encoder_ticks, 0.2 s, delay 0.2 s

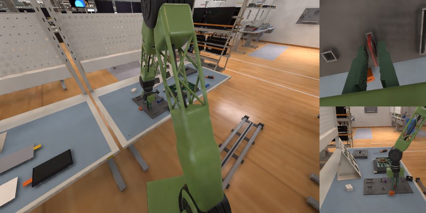R joints -14 31 120 0 29 -106, 696 159 19, 0 0 -100, -86 -51 0, 18. Torso joints 550. Base. Camera 22 181 618, 74 -12 -66, -16 -99 0
1887,2397,3415,2045,2381,842,18,550,0,0,2048

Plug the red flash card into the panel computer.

1887,2397,3415,2045,2381,842,0,550,0,0,2048
